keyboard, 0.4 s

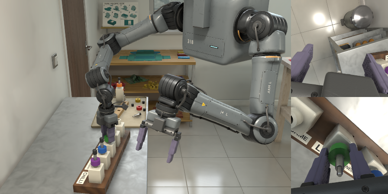R -172 659 1197, 0 100 0, 66 0 -75, 37. L 23 498 809, -27 94 -20, -89 -17 42, 94. Camera 1640, 0 36 93, 100 1 0

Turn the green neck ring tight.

R> e5 x37
